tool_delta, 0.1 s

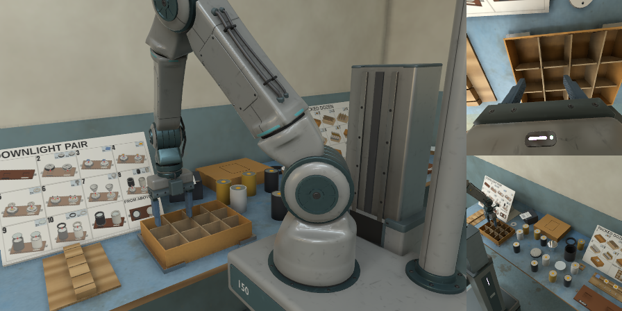R -170 388 794, 1 100 0, 84 -1 54, 78. Base. Camera 469, -1 27 96, 100 3 0

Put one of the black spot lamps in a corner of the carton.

R491538478501499503500 B500500500
